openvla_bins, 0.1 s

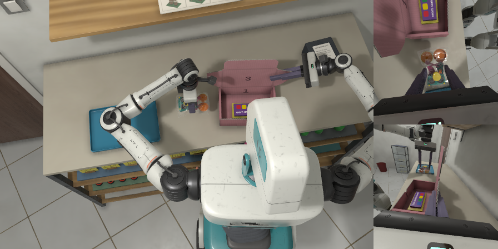R 344 -191 1401, -91 14 38, 2 -93 37, 2. L 20 -86 1417, 7 37 92, 6 92 -38, 57. Base. Camera 2240, -7 -38 -92

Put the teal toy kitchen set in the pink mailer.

128 128 128 128 128 128 0 147 127 128 128 129 132 112 128 128 128
